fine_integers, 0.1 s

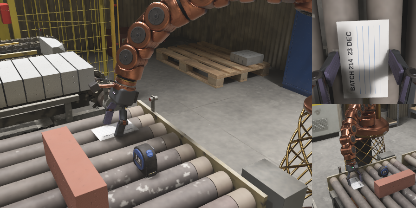R 642 -404 761, 34 0 -94, 0 -100 0, 75. Camera 955 364 1230, -47 -77 -43, -86 52 0
64244,-40448,76115,-30953,39,-5363,7523

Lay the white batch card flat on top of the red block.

64278,-40597,76504,-30993,446,-5370,6907
